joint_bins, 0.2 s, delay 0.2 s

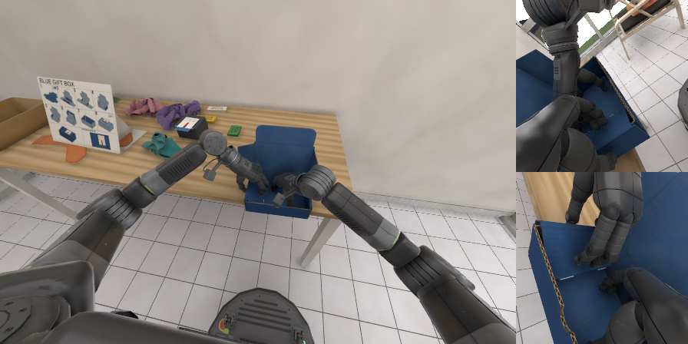R joints 45 23 -55 105 34 -74 23, 467 -8 816, 1 0 -100, 79 62 1, 79, tips 15 0 124, 23 93 126, 6 95 125, -10 41 65, -22 39 59. L joints 53 36 -49 96 85 -77 -45, 454 103 854, 1 -2 -100, -1 100 -2, 42, tips 16 -23 125, 24 -79 125, 6 -80 126, -10 -40 66, -21 -39 60. Torso joints 269. Base. Head 10 45. Camera 99 15 1358, 66 12 -74, 17 -99 -1

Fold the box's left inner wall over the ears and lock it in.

128 128 128 128 128 128 128 210 128 128 128 128 128 128 128 128 128 128 128 128 128 128 128 127 129 128 128 128 129 126 93 128 126 128 128 128 128 128 128 128 128 128 128 128 128 128 128 128 128 128 128 128
